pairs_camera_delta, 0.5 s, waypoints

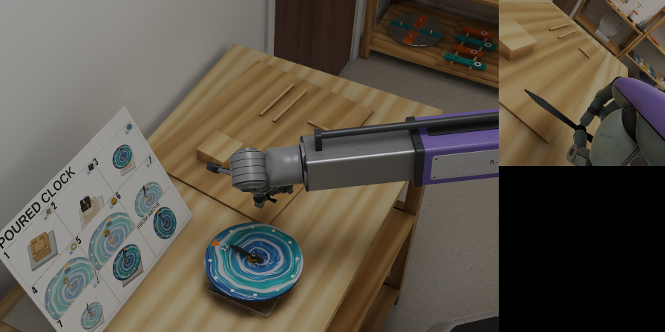R 38 69 1727, -1 69 73, 49 -63 60, 0, tips 18 36 105, 19 57 104, 7 33 70, -7 29 64, -17 31 56. Base. Camera 1369, 1 -71 -70

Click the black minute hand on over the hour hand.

position x=-27 y=+93 z=-85 rotation rx=-1.0 ry=-1.6 rz=-0.9 grip=+1 thumb thumb_x=+0 thumb_y=+5 thumb_z=-4 index index_x=+1 index_y=-7 index_z=-4 middle middle_x=+0 middle_y=+0 middle_z=+0 ring ring_x=+0 ring_y=+0 ring_z=+0 little little_x=+1 little_y=+0 little_z=+1 | base forward=+0 left=+0 turn_left=+0.0
